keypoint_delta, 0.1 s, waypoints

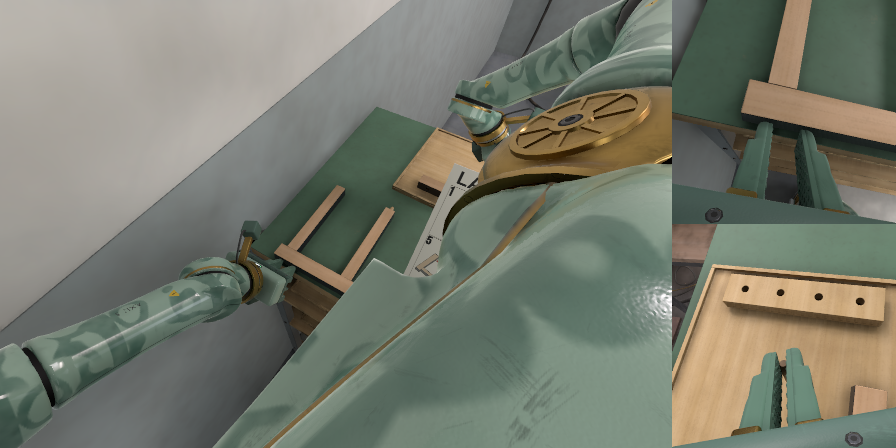R 387 522 508, 64 75 -14, -21 -1 -98, 6. L -105 588 312, 34 75 56, 85 0 -52, 20. Base. Head -52 54. Camera 605, 0 81 58, 100 0 0

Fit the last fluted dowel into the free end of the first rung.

R466491498462526523472526534 L499500500502499498502500498 B500500500 E503499
